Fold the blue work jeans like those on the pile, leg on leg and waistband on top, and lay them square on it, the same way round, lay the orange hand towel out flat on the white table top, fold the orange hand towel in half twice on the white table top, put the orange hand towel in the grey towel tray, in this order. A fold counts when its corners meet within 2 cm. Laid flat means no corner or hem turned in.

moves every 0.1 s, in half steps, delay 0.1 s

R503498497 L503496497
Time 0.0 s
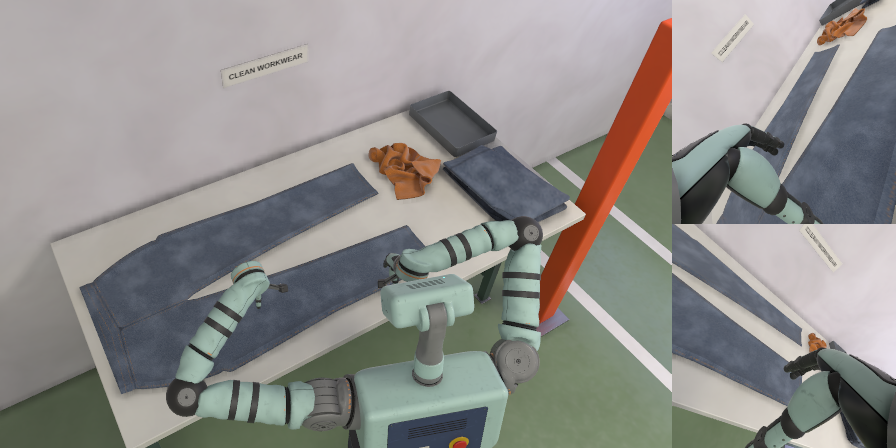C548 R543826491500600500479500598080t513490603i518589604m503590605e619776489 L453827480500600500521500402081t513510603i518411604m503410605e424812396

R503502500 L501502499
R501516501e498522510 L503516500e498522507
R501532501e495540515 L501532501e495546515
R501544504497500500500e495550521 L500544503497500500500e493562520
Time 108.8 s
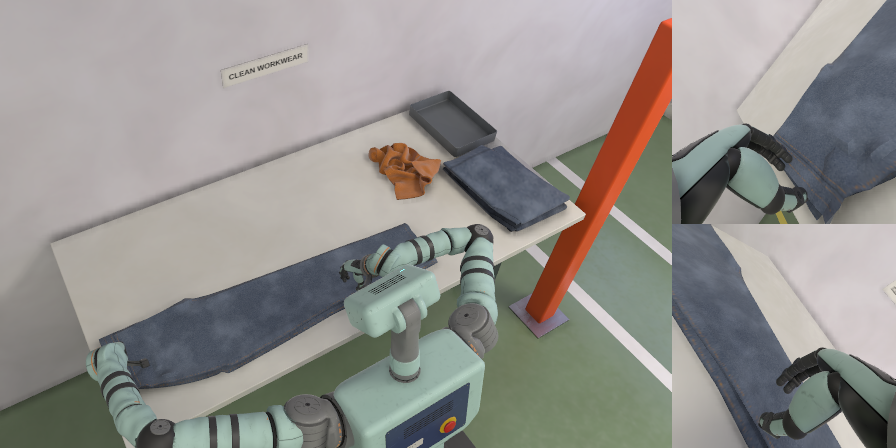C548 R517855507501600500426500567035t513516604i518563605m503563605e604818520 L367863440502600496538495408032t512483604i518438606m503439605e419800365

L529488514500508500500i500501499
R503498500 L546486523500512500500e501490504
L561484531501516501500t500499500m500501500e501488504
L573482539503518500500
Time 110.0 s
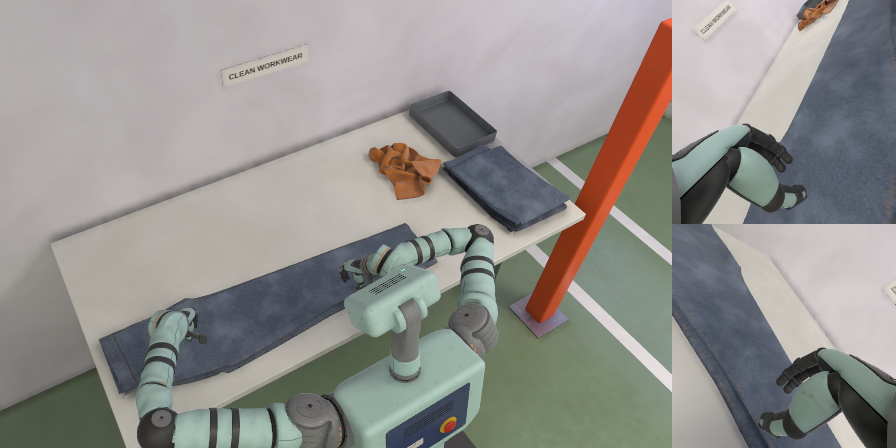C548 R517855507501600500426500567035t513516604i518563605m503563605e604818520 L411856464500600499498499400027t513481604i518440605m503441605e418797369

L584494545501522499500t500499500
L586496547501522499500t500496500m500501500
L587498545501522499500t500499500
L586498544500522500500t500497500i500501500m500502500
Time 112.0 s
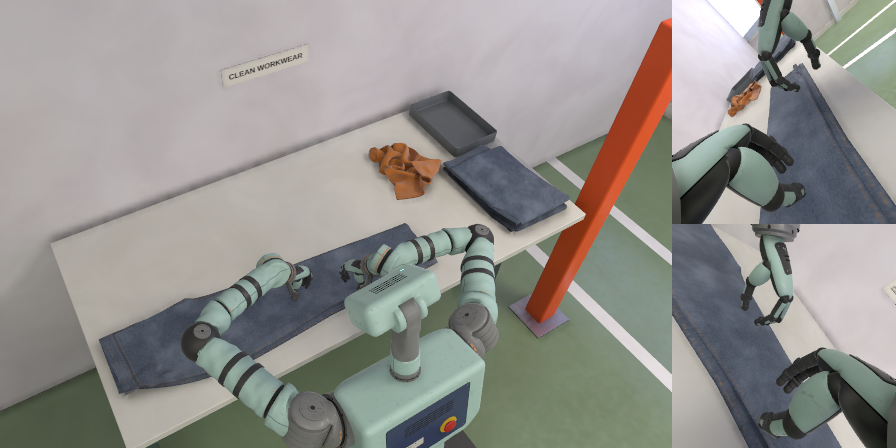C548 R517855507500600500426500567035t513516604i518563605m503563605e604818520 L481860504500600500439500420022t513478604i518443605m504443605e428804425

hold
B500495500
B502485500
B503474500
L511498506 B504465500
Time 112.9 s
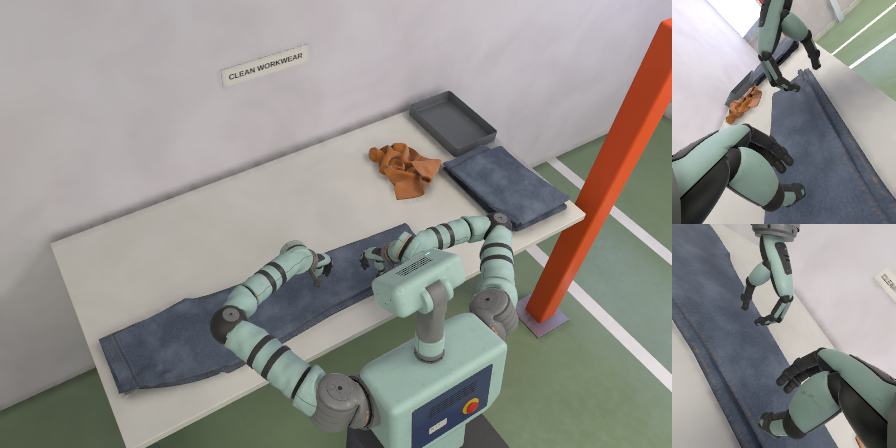C548 R534855521501600500426501567035t513516604i518563605m503563605e621818533 L498860518500600500439500420022t513478604i518443605m504443605e446804438

B507436500
B507435500
B507436500
B506439500
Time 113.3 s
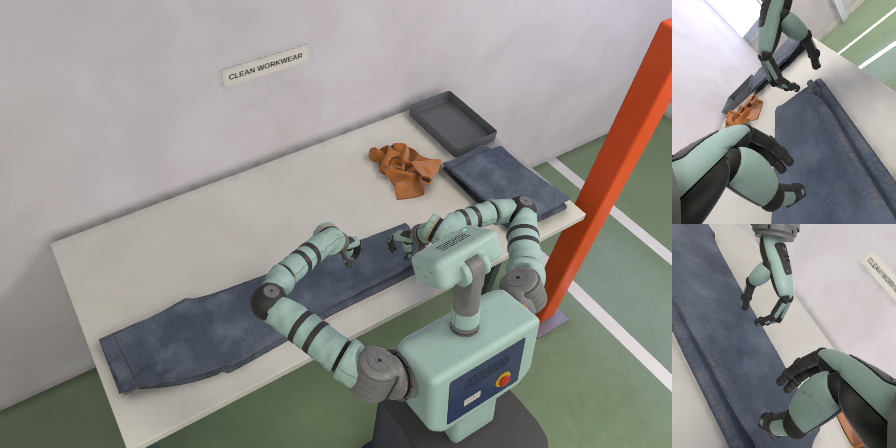C548 R557855539500600500426500567035t513516604i518563605m503563605e643818551 L520860535500600500440500420022t513478604i518443605m504443605e468804456

B506443500
B506449500
B505457500
B504466500
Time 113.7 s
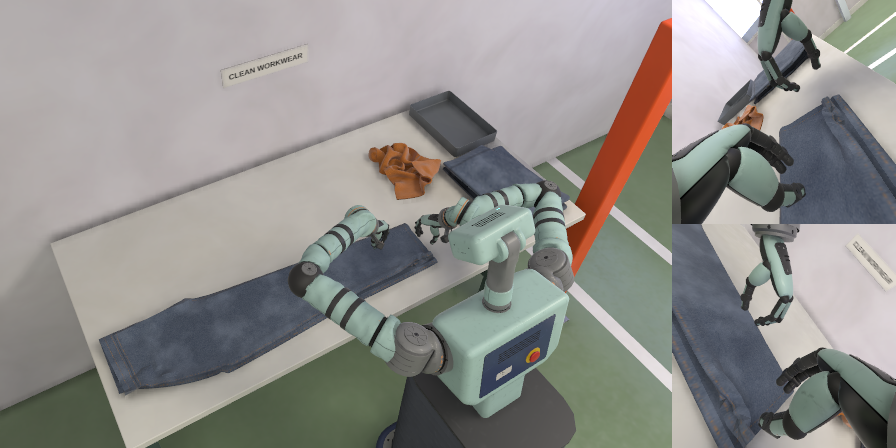C548 R577855555500600500426500567035t513516604i518563605m503563605e663818567 L540860552500600500440500420022t513478604i518443605m504443605e488804472

B503475500
B501485501
hold
hold
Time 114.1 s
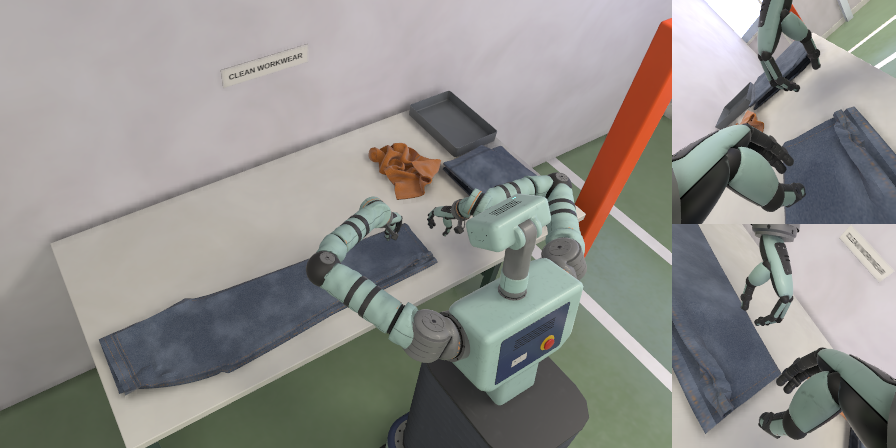C548 R586855562500600500426500567035t513516604i518563605m503563605e672818575 L549860559500600499440499420022t513478604i518443605m504443605e497804478

hold
hold
hold
hold
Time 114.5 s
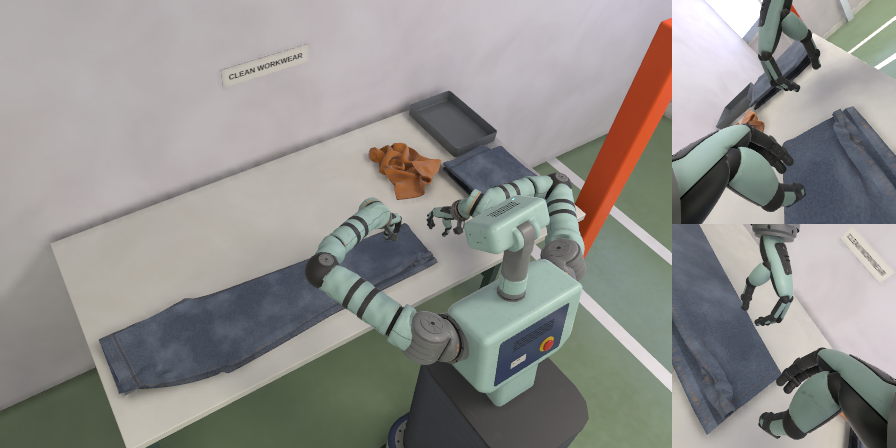C548 R585855562501600500426500567035t513516604i518563605m503563605e672818574 L549860558500600500440500420022t513478604i518443605m504443605e497804479

hold
hold
R496496496499500499500i500501500 L504498502500502500500t500501500i500499500m500499500
R496498496497502497500t500498500i500502500m500502500 L509500510500504500500t500503500i500497500m500497500
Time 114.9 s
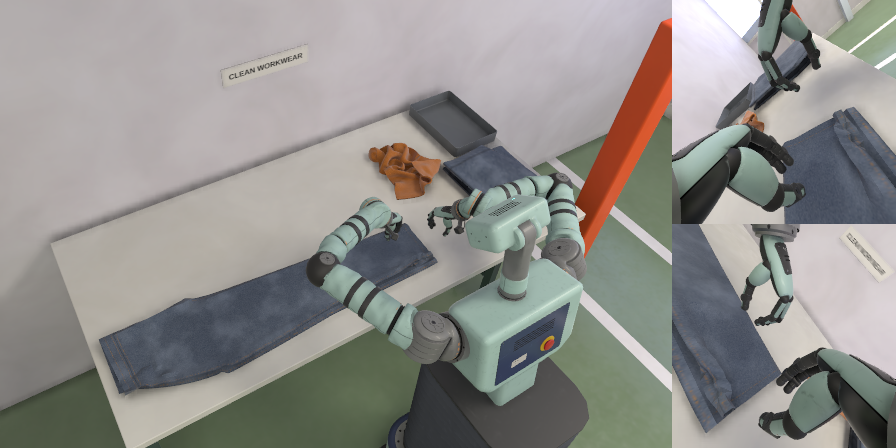C548 R586855562500600500426500567035t513516604i518563605m503563605e672818574 L549860559500600500440500420022t513478604i518443605m504443605e497804479

R495500494497504497500 L513502518499506501500
R492502494496504496500t500497500i500502500m500503500 L517504522499508501500t500503500i500497500m500497500
R490504492495504494500i500502500 L521508527499512501500t500504500i500496500m500496500
R488506490495506494500t500497500i500503500m500502500 L521512529500512503500m500497500
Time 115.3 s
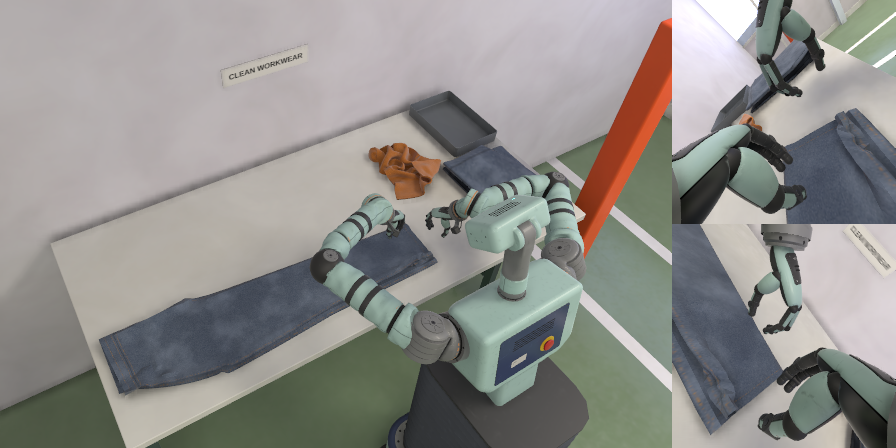C548 R584856561503600497427504569038t513514604i518565605m503565605e669818575 L552861563500600498436499423028t512481604i518441605m504440605e500806483

R488510490493506493500t500497500i500503500m500502500 L521512529501512501500t500505500i500495500m500495500
R488512492492506494500m500502500 L520514528501514501500t500503500i500498500m500498500
R489516491492506494500t500497500i500503500m500503500 L517516528500512503500t500506500i500495500m500495500
R489516491495506494500 L517518525499512501500t500503500i500498500m500498500
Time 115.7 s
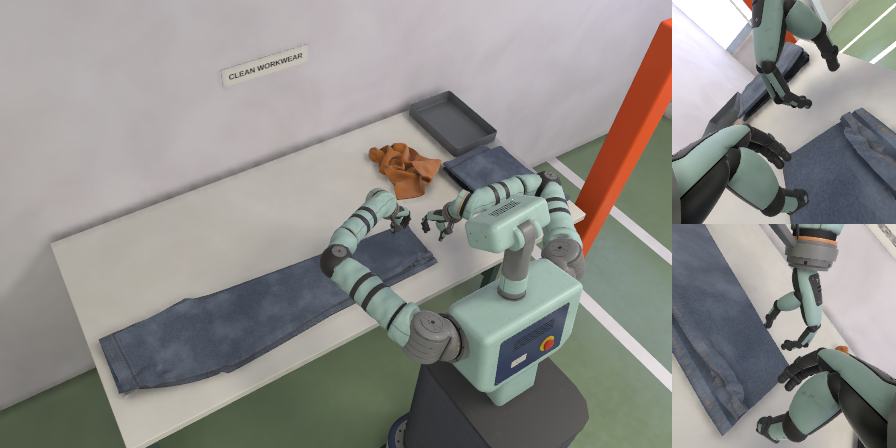C548 R582859559508599491431512572044t513511604i518568605m503568605e663818576 L556864570498600498428497430037t512485604i518436605m503435605e506811491

R489518491495506494500t500497500i500503500m500503500 L516518523499512501500t500507500i500494500m500494500
R490520492493506493500 L513520523500512503500t500502500i500498500m500498500
R489522494493506495500t500497500i500503500m500503500 L513522523500512503500t500506500i500494500m500494500
R489524494494506497500i500502500 L512524522500510503500t501502500i500498500m500498500
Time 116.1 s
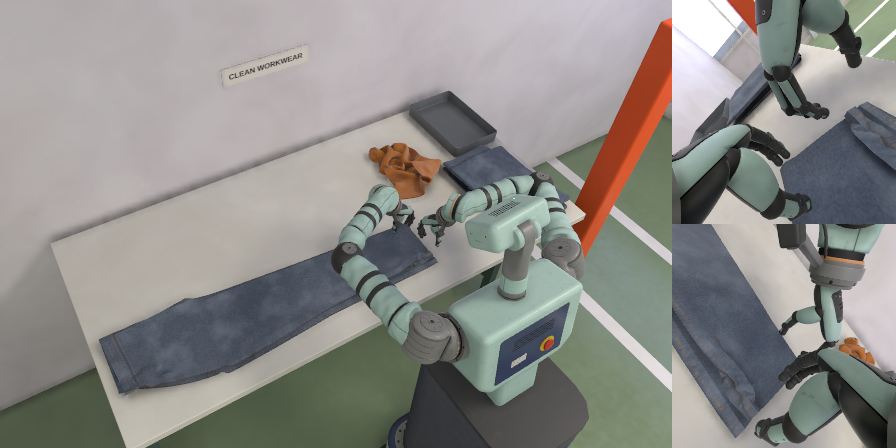C548 R580864558513598486436519574050t513508604i518571605m503571605e658819576 L559869576497600496422495438047t512491604i518431605m503431605e514816498

R487530495496506496500t500497500i500503500m500503500 L512528522500508503500t501505500i500495500m500495500
R487536495497504497500 L510530520500508503500t500502500i500498500m500499500
R489538497497504497500t500497500i500502500m500503500 L506532513500508503500t500505500i500495500m500496500
R493536498497504497500m500502500 L504532507500506503500m500497500
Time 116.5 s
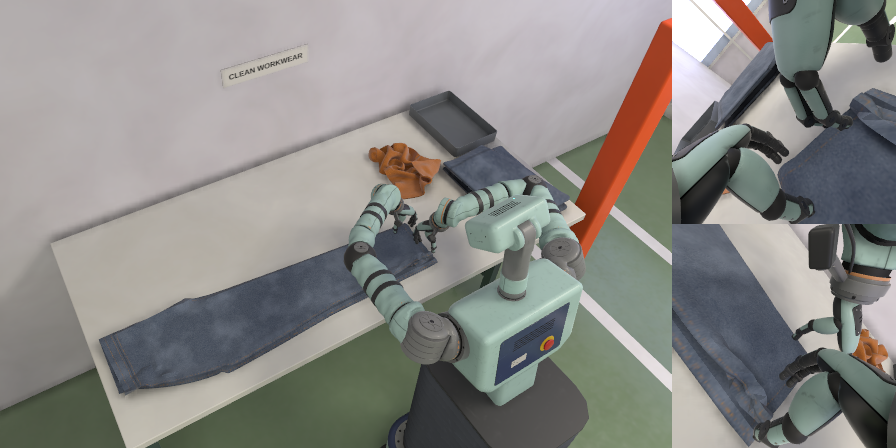C548 R577871557515597481439524576056t513505604i518574605m503574605e654823575 L562876581495600495418493444055t513494604i518427605m503427605e523822503

R499532496i500501500 L501528501500504503500
R502526496 L501522499t500501500
R500518494 L502516496
R500512494 L502512496
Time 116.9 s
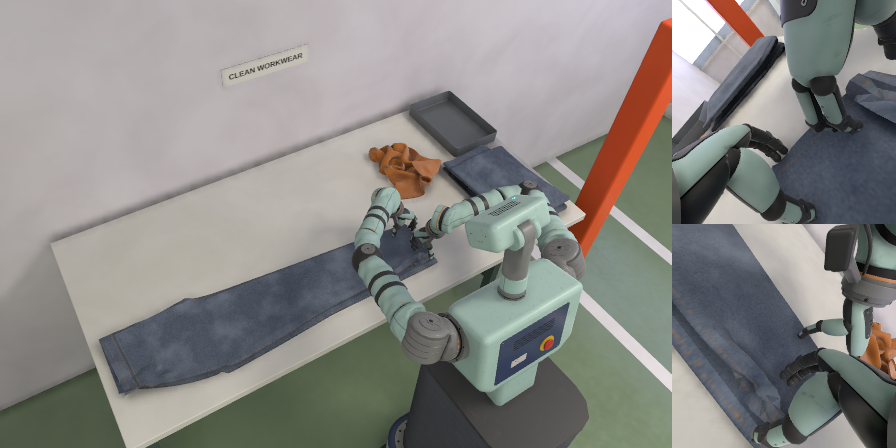C548 R576879557517597480441526576059t513503604i518575605m503576605e653828574 L562883583493600495416491447062t513498604i518424605m503424605e528826505

hold
R501500499 L499504496
Lm500499501
hold
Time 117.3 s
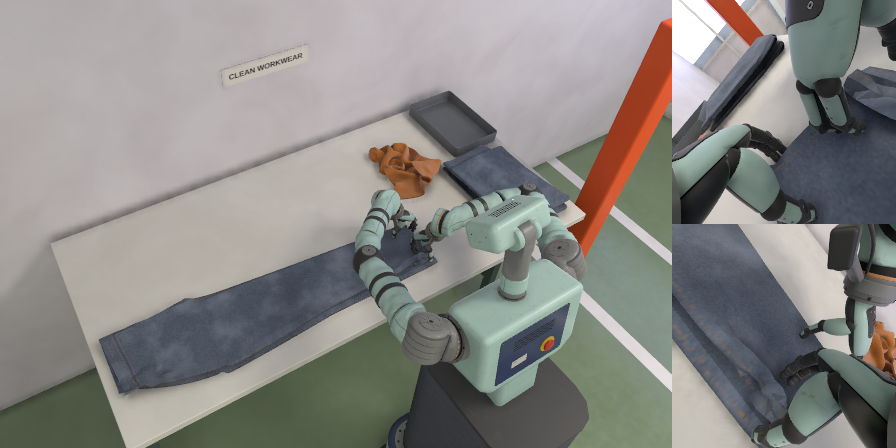C548 R576881556516597480441526576059t513503604i518575605m503576605e653830574 L562885583494600496416492447062t513498604i518423605m503424605e528827505

hold
Lm500498501
R499496499
Lt500499501
R499498499
R499498499
hold
Lt501501500i500501500m500499501
Lt500497500i500504500m500502500
R502498496 Lt500492500i500507500m500503500
R505498493 Lt500491500i500507500m500504500
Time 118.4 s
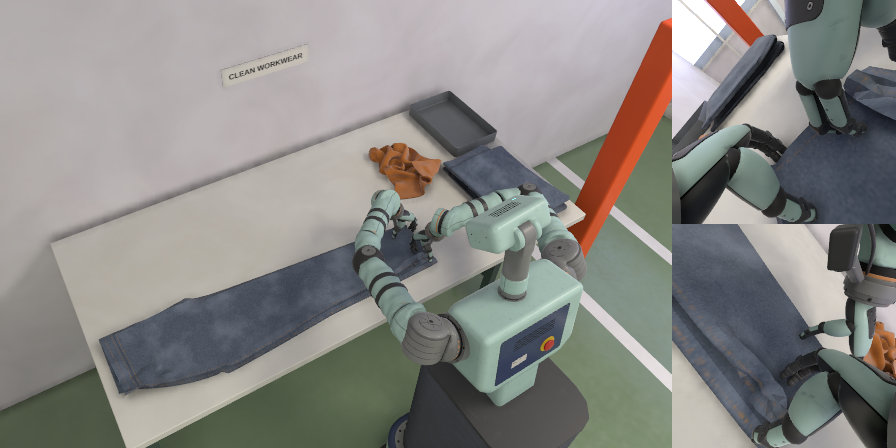C548 R576881556516597480441526576059t513503604i518575605m503576605e653830574 L563885583494600496416492447061t513498605i518424605m503425605e528827505

R506496489 Lt500493500
R508496488 Lt500497500m500504501
R509498486
R509498483 Lt500500499
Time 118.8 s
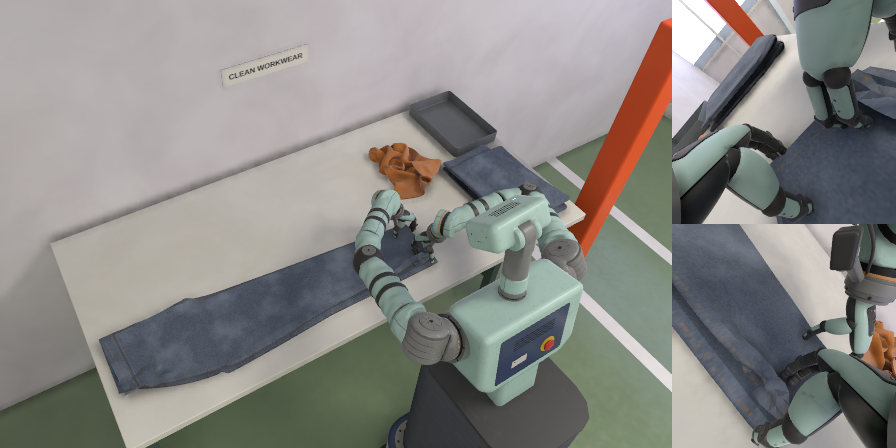C548 R577881555516597480441526576059t513503604i518575605m503576605e654829574 L563885583494600496416492447052t512492605i518427605m503428605e528827505

R509496483 Li500501500
R509496483e504508499 Li500501500m500503500
R509498486
R508498485 Li500502500
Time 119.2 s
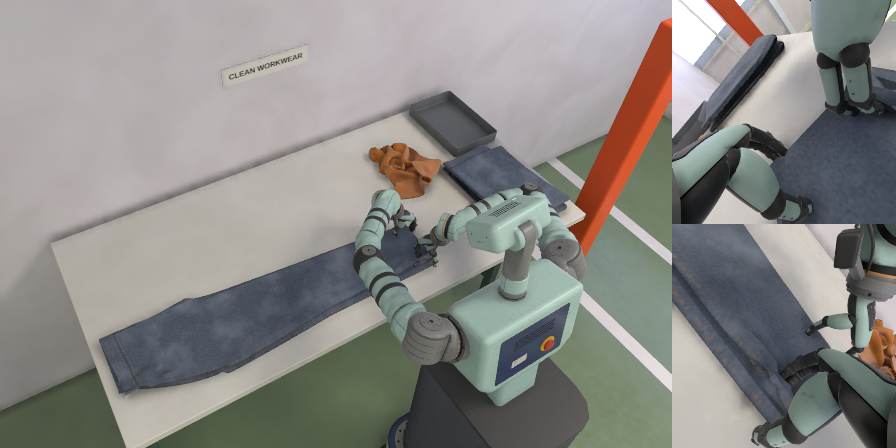C548 R580881551516597480441526576060t513503604i518575605m503576605e654830574 L563885583494600496416492447052t512493604i518430605m503428605e528827505

R509498483 Lm500503500
R511498485
R511498485
R509498486
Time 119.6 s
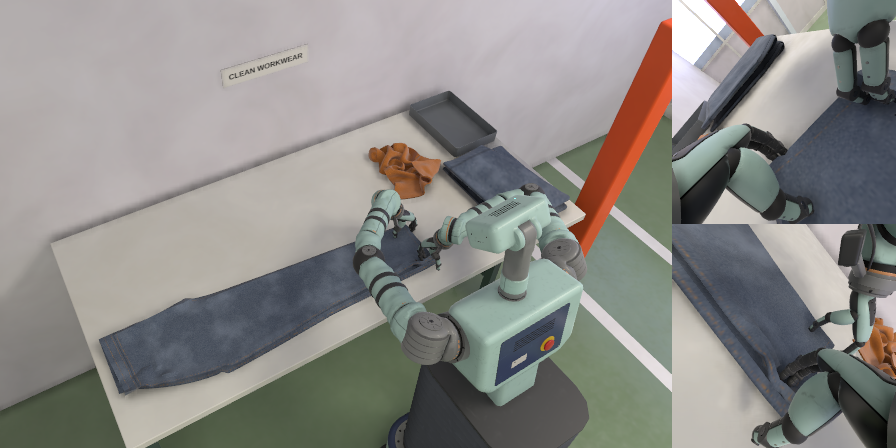C548 R582881548516597480441526576060t513503604i518576605m503576605e655830574 L563885583494600496416492447051t512493604i518430605m503431605e528827505

R508498488
R506498489
R505498490
hold
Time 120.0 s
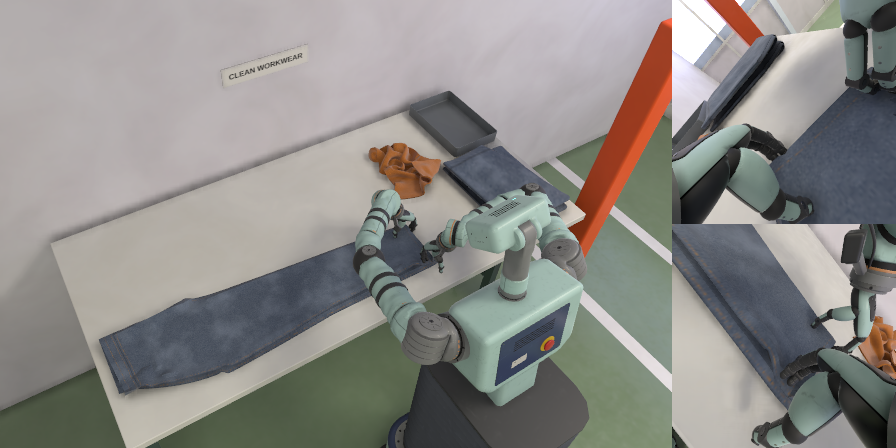C548 R584881546516597480441526576060t513503604i518576605m503576605e656830574 L563885583494600495416492447050t512493604i518429605m503431605e528827505

hold
hold
R500490497501496501500
R499482496503490503500
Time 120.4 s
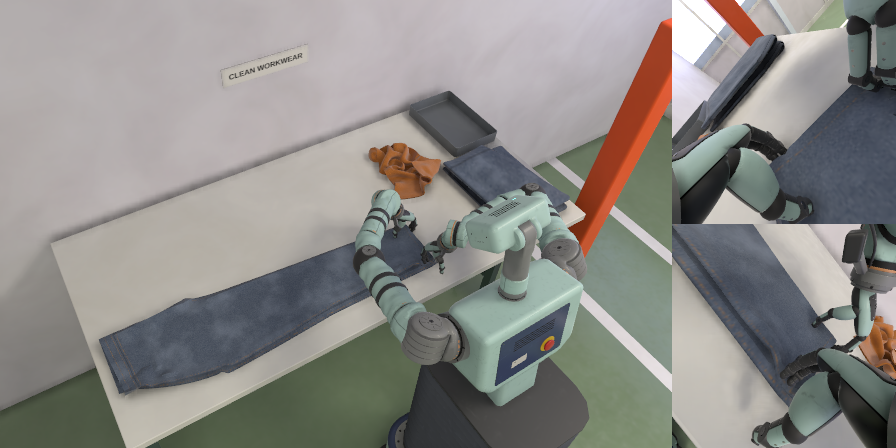C548 R584881546516597480440526576060t513503604i518576605m503576605e656830574 L563885583494600495416492447050t512493604i518430605m503431605e528827505

R499476496503484503500
R502472496504480504500
R500474497505476506500
R500478497504470504500
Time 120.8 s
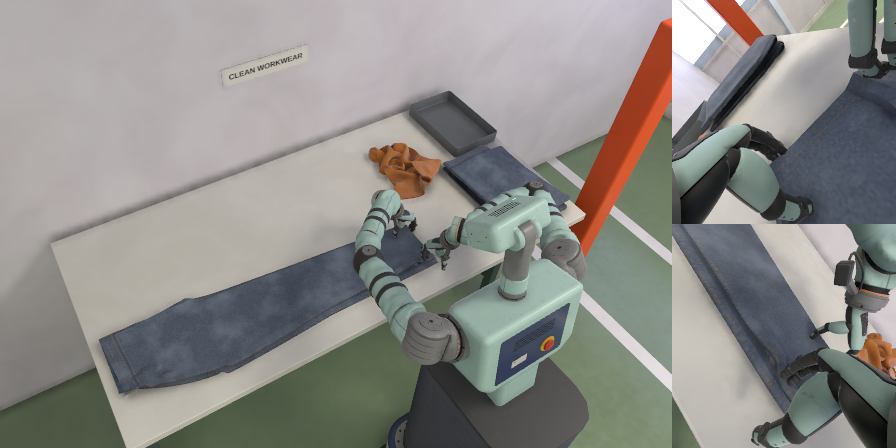C548 R584876545515598485430521568060t513503604i518576605m503576605e658828575 L563885583494600495416492447050t512493604i518429605m503431605e528827505

R500484500503468506500
R500488506504470507500
R500490508504470507500
R500490508503468506500
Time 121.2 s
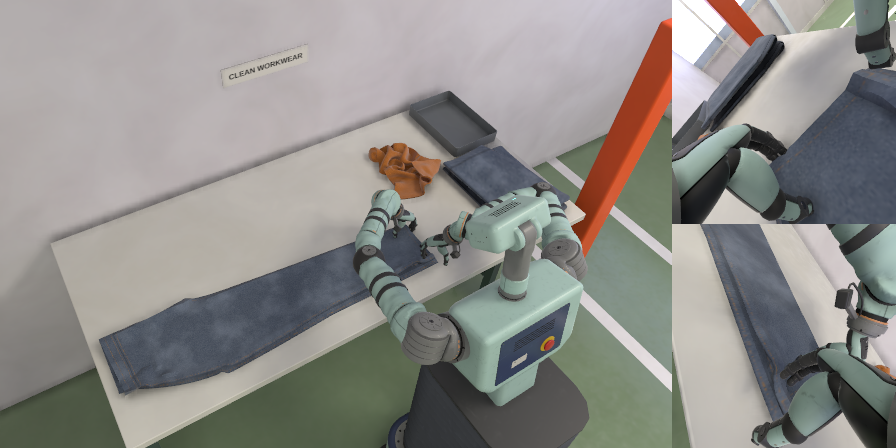C548 R584873546514599491416516552060t513503604i518576605m503576605e663829574 L563885583494600495416492447050t512493604i518430605m503431605e528827505

R498490510503468506500
R497492511501470507500
R497494511501470507500
R497494511504468507500
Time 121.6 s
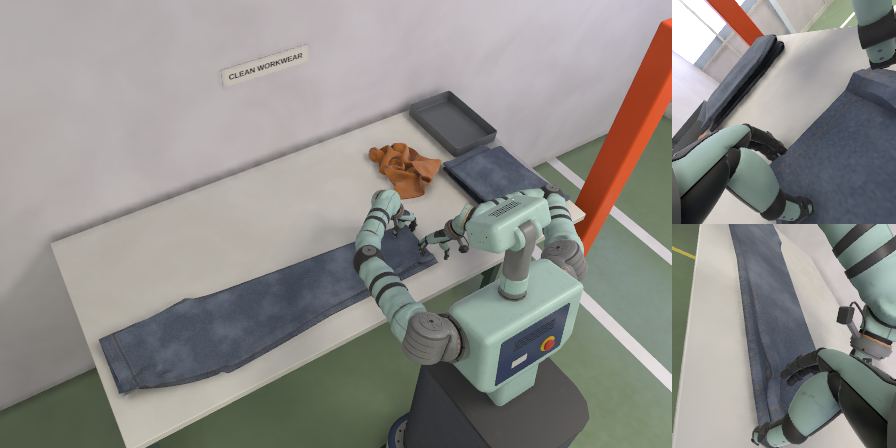C548 R584872549510599496405511528060t513503604i518576605m503576605e669830573 L563885583494600495416492447050t512493604i518430605m503432605e528827505

R497496511504468507500
R495496510503470506500
R495498510501470507500e510516493
R494498508500468508500
